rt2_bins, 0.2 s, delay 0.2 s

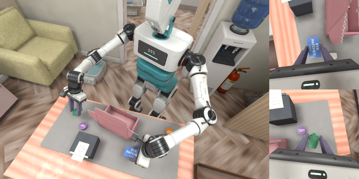R 643 -190 87, 35 4 -94, 11 -99 0, 49. L 601 244 89, 12 -32 -94, -94 -34 -1, 53. Base. Camera 749 324 875, -49 -35 -80, -62 78 4

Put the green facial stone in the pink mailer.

0 105 156 137 128 128 133 163 109 134 129 128 129 156 154 128 128 128
